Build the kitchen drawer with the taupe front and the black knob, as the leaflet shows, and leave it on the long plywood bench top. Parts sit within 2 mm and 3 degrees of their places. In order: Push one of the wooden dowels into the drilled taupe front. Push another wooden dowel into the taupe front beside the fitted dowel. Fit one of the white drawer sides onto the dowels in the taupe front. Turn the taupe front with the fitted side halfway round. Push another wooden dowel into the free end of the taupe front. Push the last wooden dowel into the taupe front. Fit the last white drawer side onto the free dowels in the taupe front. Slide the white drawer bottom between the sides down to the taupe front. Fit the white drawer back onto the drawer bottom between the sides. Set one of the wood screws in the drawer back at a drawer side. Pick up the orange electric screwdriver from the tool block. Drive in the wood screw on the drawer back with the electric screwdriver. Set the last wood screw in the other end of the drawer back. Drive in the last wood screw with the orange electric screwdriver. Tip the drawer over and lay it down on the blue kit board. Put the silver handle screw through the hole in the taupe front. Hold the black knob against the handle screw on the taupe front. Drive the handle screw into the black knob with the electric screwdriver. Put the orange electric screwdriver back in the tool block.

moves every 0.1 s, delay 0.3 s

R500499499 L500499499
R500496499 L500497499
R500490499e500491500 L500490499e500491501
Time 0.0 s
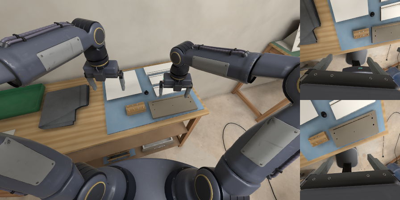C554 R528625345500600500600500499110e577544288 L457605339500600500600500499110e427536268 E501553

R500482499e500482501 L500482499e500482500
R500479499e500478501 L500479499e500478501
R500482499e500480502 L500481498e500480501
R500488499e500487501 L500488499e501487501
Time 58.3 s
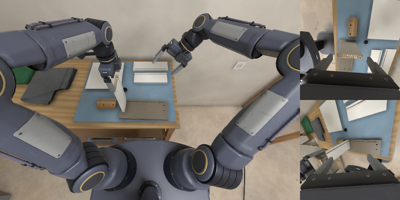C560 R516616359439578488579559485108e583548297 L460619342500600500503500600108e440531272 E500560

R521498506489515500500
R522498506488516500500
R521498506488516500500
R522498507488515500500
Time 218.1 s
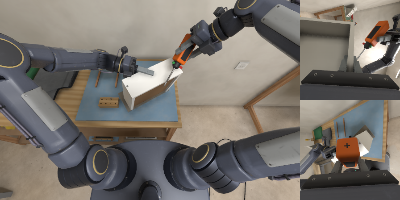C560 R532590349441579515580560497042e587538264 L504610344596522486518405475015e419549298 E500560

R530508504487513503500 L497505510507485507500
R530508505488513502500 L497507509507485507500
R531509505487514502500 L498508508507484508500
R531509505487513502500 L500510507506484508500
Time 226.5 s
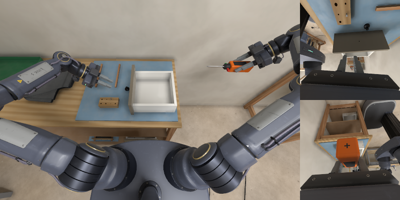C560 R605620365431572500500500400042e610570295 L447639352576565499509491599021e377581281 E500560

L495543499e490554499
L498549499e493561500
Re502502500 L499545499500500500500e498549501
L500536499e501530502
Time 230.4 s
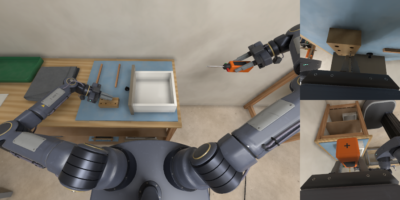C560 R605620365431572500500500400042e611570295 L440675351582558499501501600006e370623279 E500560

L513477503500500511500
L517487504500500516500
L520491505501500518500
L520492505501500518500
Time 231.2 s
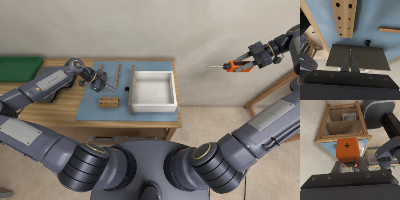C560 R605620365431572500500500400042e611570295 L451655354559581499501500600006e375596287 E500560

L519490505500500519500
L519490505500500518500
L519490504500500518500
L519489504500500518500
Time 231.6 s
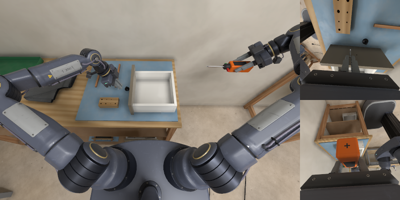C560 R605620365431572500500500400042e611570295 L459652357533594500500500600006e387580298 E500560

L519489505500500519500
L519489505501500519500
L518489505501500519500
L519488505500500519500
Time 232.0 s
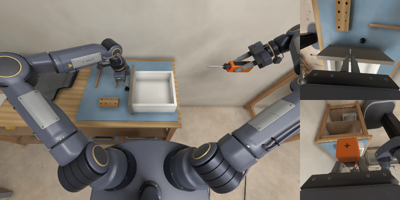C560 R605620365431572500500500400042e610570295 L468647359507600499500501600006e403571309 E500560

L519488505500500518500
L518488504500500518500
L518487504500500519500
L518489504500500518500
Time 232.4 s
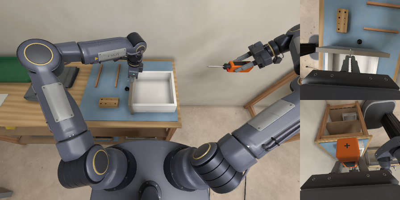C560 R605620365431572500500500400042e610570295 L476643362479598499499500600006e422568319 E500560

L517495504501500517500e549507508
L513505503501500514500e543507504
L509519502500500509500e532512505
L505533501500500505500
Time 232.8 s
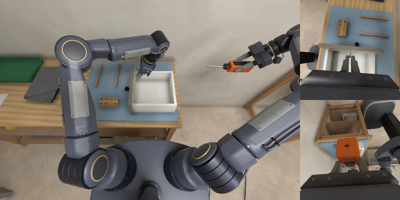C560 R605620365431572500500500400042e610570295 L484638364453588499499501600006e443569325 E500560

L501544500
L499551499
L499550499
L498547498500500500500
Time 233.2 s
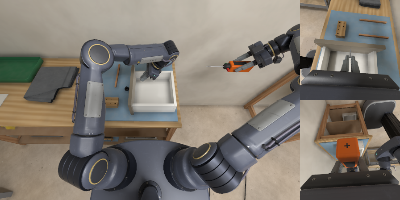C560 R605620365431572500500500400042e610570295 L488648366442582499499500600006e457574327 E500560

L493529499
L489510499
L491500499
hold
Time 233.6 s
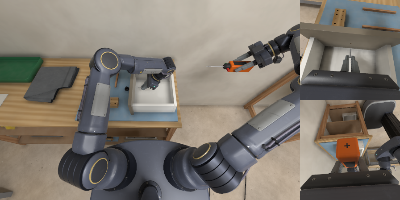C560 R605620365431572500500500400042e610570294 L488669365442581499499500600006e460585332 E500560

hold
L500499499
hold
hold
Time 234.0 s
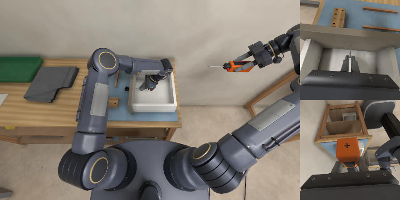C560 R605620365431572500500500400042e610570294 L485670365442582499499500600006e458585332 E500560

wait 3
L498499499
hold
hold
L499500499
hold
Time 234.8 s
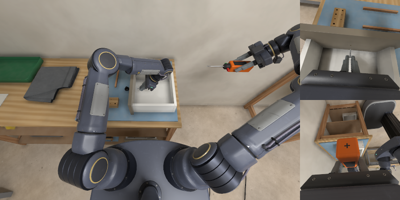C560 R605620365431572500500500400042e610570294 L485670365442582499499500600006e458585332 E500560

L497500499500501500500
L493500498
L490501498500502499500
L491500498
L493500499500500500500
L493499499
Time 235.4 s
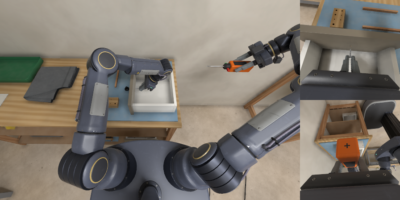C560 R605620365431572500500500400042e610570294 L484670365442581500500500600006e457585332 E500560

L490499499
L488499499
L491500499
L495500499
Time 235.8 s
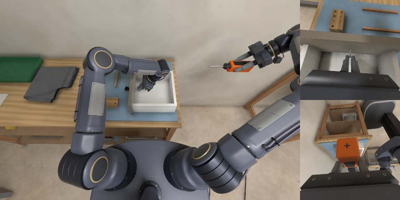C560 R605620365431572500500500400042e610570294 L481670365442582500501500600006e454584332 E500560

hold
hold
hold
L499499499500500500512
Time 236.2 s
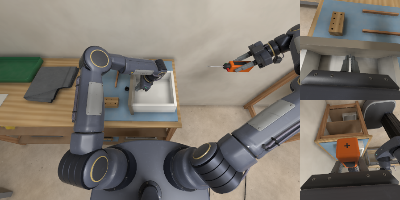C560 R605620365431572500500500400042e610570294 L478670365442582500501500600006e452583332 E500560

hold
hold
hold
L504496499
L511491499
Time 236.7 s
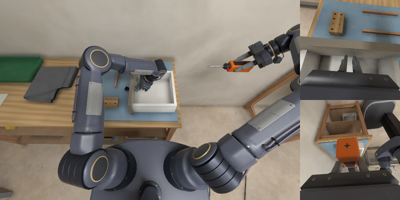C560 R605620365431572500500500400042e610570294 L477670365442582500501500600018e452583332 E500560

L516481499
L516469498
L516460499
L515458499
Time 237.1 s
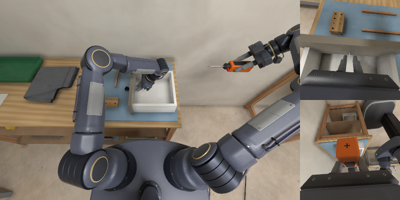C560 R605620365431572500500500400042e610570294 L481668365442582500501500600018e453583332 E500560

L512463499500500498528
L508470499500500495500
L502478501500500492500
L497488502500500488500
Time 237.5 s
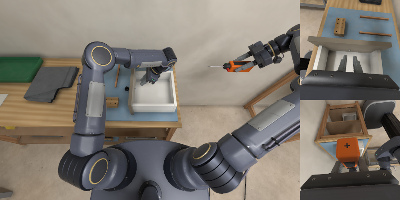C560 R605620365431572500500500400042e610570294 L488651365443582500501500600018e457576329 E500560

L492497502500500485500
L489502502500500483500
L487504503500500481500
L487504503500500481500
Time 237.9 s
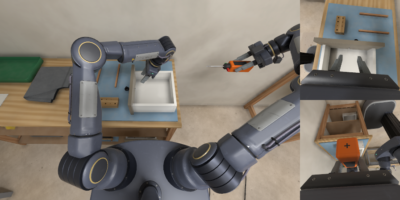C560 R605620365431572500500500400042e610570295 L489644366455589500501500600046e452571326 E500560

L487504503500500481500
L488503503500500481500
L488503503500500481500
L488503503499500481500
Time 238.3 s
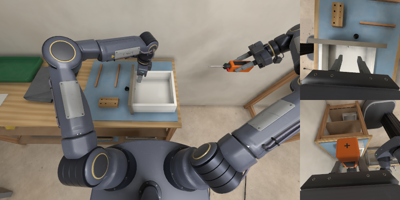C560 R605620365431572500500500400042e610570295 L484646368480598500501500600046e435569324 E500560

R487501498 L487502503499500481500
R466506499 L487502503500500481500
R449509499 L487501503500500481500
R444510499 L487501503500500481500
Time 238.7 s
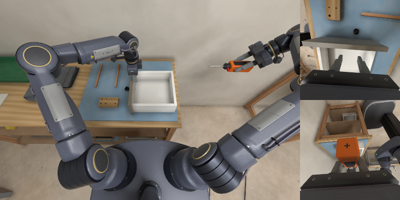C560 R605620365431572500500500400042e610570295 L479647369508600500501500600046e419571319 E500560

R445511499 L487501503500500481500
R446511500500499500500 L488501503500500481500
R445511500e492493503 L487501503500500481500
R445511500e492495505 L487501503499500481500e473535490
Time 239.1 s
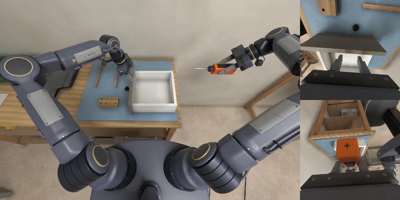C560 R584625365431572500500500400042e607563291 L474648371535594500501500600046e404577314 E500560

R446511499e491496507 L487500503499500481500
R447511499e490498510 L487499503500500481500
R448511499e489500513 L488499503500500482500
R446511499500500500500e488502516 L487499503500500481500e485547491
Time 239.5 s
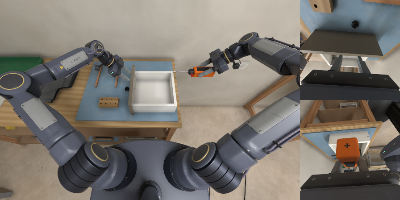C560 R561631365431572499501500400042e603559292 L469649373560580499501500600046e391589309 E500560

R447511500 L487500503500500482500e488550491
R447511500 L487503503500499483500e493547492
R447511499 L490511502500500485500e498546493
R447511499 L493525501500500490500e503542498
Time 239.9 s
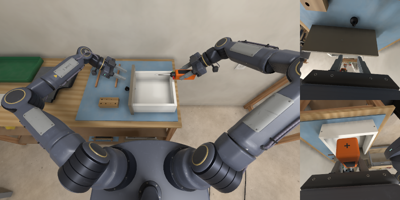C560 R538636365431573499501499400042e598558297 L463648375580560500501500600046e384606305 E500560

R459508500 L497537500500500495500e505535498
R481504499 L500546499500500498500
R498499499500500500500 L501547499
L501541499
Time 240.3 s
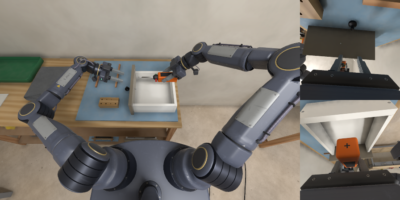C560 R515642365431573499501499400042e592560305 L460656376589545500500499600046e382625301 E500560

L500527499
L500511499
hold
hold
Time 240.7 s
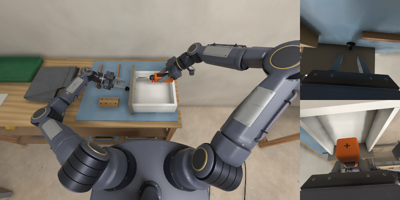C560 R513642365431573499501499400042e589561308 L459675376590543500500500600046e385637301 E500560

R500499499
hold
hold
hold
hold
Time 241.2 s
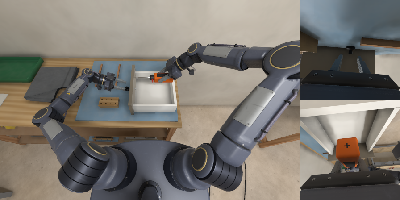C560 R513642365431573499501499400042e589561308 L459676376590544500500500600046e386639301 E500560

R503499499 L502499499
hold
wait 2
L504505499
L507511499
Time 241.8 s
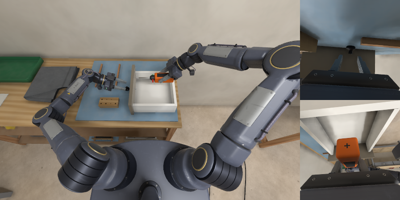C560 R513643365431573499501499400042e589561308 L460676376590544500500500600046e386639301 E500560

L507513499
L505511498500501500500
L504509498
L503507499
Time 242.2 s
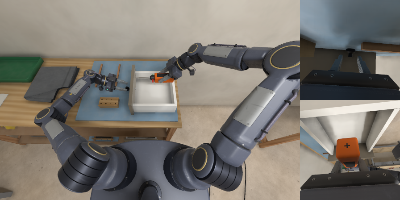C560 R513643365431573499501499400042e589561308 L461679376590544500500500600046e387640302 E500560

hold
hold
L500499499500500500460
L500499499500500500460
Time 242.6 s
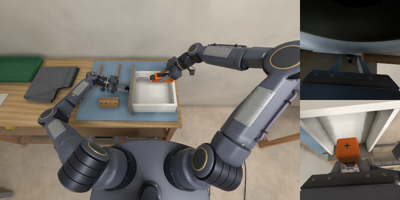C560 R513643365431573499501499400042e589561308 L463683376590544499501500600046e388643302 E500560

L500499499500500500460
hold
L501499499500500500465
hold
hold
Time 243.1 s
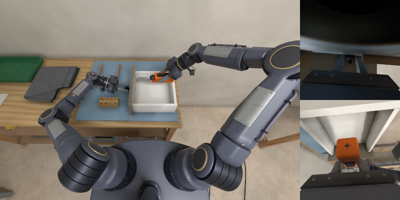C560 R513643365431573499501499400042e589561308 L463683376590544499501500600031e388643302 E500560

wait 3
L495496499498498507500
L490493500495496514500
L488491500494495517500
L489493500494495518500
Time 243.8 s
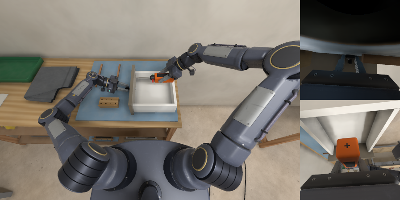C560 R513643365431573499501499400042e589561308 L463683376590544499501500600030e388643302 E500560

L488494500494495517500
L488494500494495517500
L489496499494496517500
L489496499494496517500
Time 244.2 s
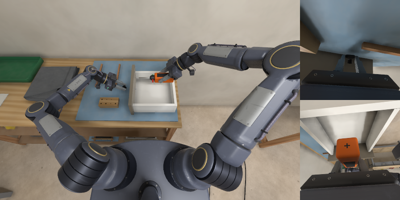C560 R513643365431573499501499400042e589561308 L458681376576565500492509599030e385629304 E500560

L488496499494496517500
L488496500494495518500
L488497500494495517500
L488498500494496517500
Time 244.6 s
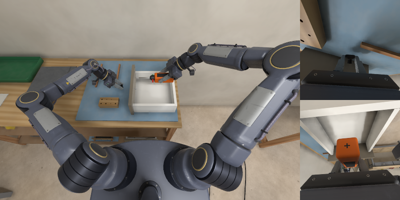C560 R513643365431573499501499400042e589561308 L453679376557582498483515597030e386615308 E500560

L488498500495496517500
L488498499495496517500
L487499499494495517500
L488499500494495517500
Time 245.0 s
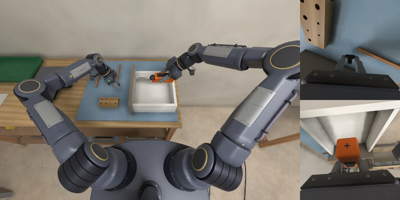C560 R513643365431573499501499400042e589561308 L447678377535593493472518594030e391604313 E500560

L488500500494496517500
L488500499494496517500
L487500499494495517500
L487500499495495517500
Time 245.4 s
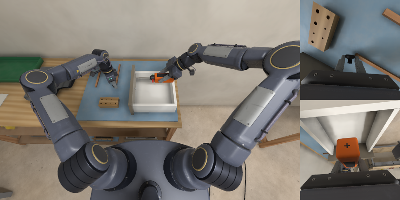C560 R513643365431573499501499400042e589561307 L442678377512598486461517591030e399597318 E500560

L487501499494496517500
L487502499494496517500
L487502499494496517500
L487503499494496517500
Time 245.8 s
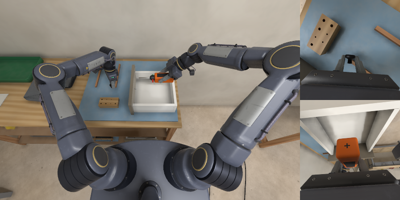C560 R513643365431573499501499400042e589561307 L436679377488597477451514586030e408595324 E500560

L487503499494495518500
L487504499494495518500
L487504499495496517500
L487506499495496516500
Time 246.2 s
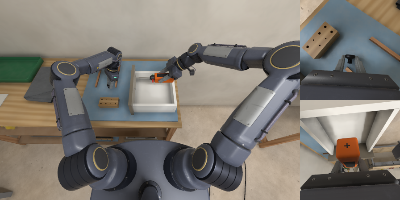C560 R513643365431573499501499400042e589561307 L430680377466588467443509581030e418597329 E500560

L492505499497498510500
L497504498499499504510
L500501498500500500508
L500500499
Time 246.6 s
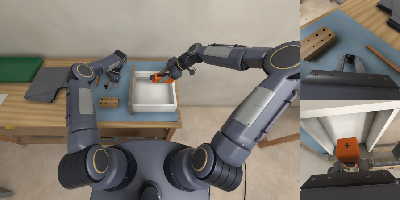C561 R513643365431573499501499400042e589561307 L425683377449575457436501577030e429605334 E500560

hold
L500500499501500499504
L500500499505500494500
L500499499510500488500
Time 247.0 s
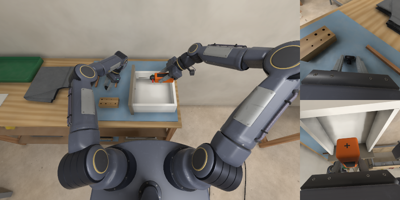C560 R513643365431573499501499400042e589561307 L424683377448574457436500577038e430607335 E500560

L499499499512500486500
L500499499512500485500
L501500499512500485500
L500500499512500485500
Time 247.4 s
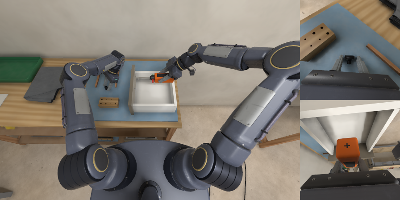C561 R513643365431573499501499400042e589561307 L425684377457583465436500577042e424603333 E500560

L500500499512500485500
L501499499512500485500
L501499499512500485500
L500499500512500485500
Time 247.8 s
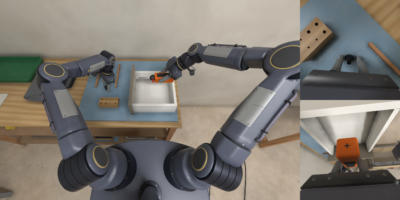C560 R513643365431573499501499400042e589561307 L425684377477595481437500577042e409595325 E500560

L501500500512500485500
L501500500511499486500
L501500499511500486500
L501500499512500486500
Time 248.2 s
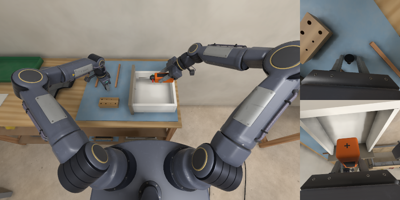C560 R513643365431573499501499400042e589561308 L425684377498600498437500577042e397592315 E500560

L501499499512500485500
L501499500511500486500
L500499500507500491500
hold
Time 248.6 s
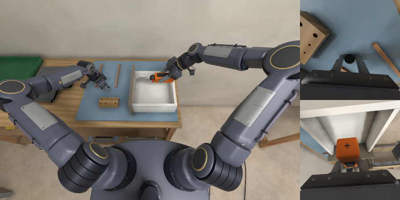C560 R513643365431573499501499400042e589561308 L425684377519597516436500577042e386594304 E500560

L501499499501500500500
hold
hold
hold
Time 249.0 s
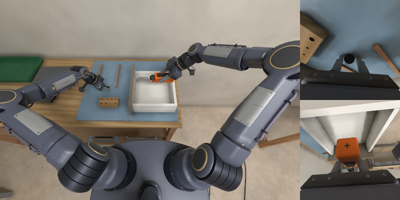C560 R513643365431573499501499400042e589561308 L426684378529593524436501577042e380598297 E500560

L500499498502500498500
L499499497503499496460
L499499497503499497460
L500499498501500499460
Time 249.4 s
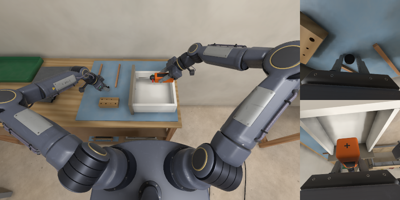C560 R513643365431573499501499400042e589561308 L426684377529593524436500577042e380598297 E500560

hold
L501499500500500500464
hold
hold
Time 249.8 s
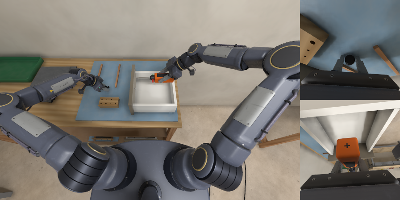C560 R513643365431573499501499400042e589561308 L425684377532591527436500577031e378599295 E500560

hold
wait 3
R501512499 L506488497501503498500
R501526499 L513478495502507496500
R502530498 L520481492502512495500
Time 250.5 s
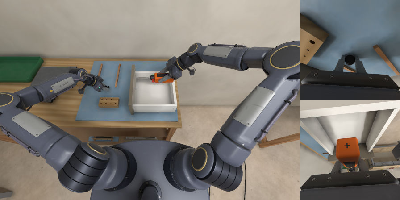C560 R513643365431573499501499400042e589561308 L425684377532591527436500577030e378599295 E500560

R502528498 L527487490502515493500
R501525499 L529491490503516492500
R500523499 L529492490503517491500
R501519500 L528492489503517491500
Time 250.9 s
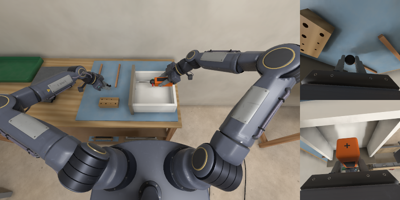C560 R513653365431573499501499400042e590566311 L432678375541588524446502584030e377599293 E500560

R501516499 L528492488503516492500
R501513499 L528492488503516492500
R501512499 L529491489502516492500
R501507499 L528491490502516492500
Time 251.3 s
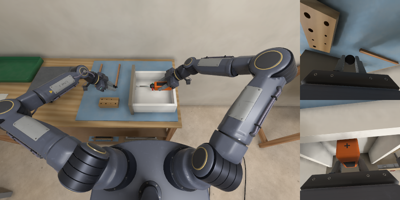C560 R513663365431573499501499400042e591572315 L444674371557581516469503595030e376607293 E500560

L526493490503515493500
L524495492502510495500
L520497496
L512498498500501499500
